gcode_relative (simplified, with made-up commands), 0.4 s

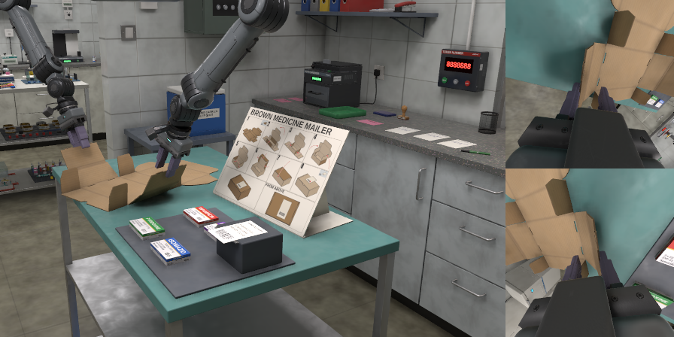R -78 -185 113, 0 42 -91, -1 -91 -42, 36. L -75 219 113, 0 -42 -91, -1 -91 42, 37. Base. Camera -1092 -1242 560, 77 56 -29, 59 -81 1

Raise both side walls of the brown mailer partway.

T1 G91 G1 X0.2 Y40.4 Z25.8 A0.0 B0.0 C0.0 S36.0
T2 G91 G1 X-0.5 Y-40.6 Z25.7 A0.0 B0.0 C0.0 S36.4
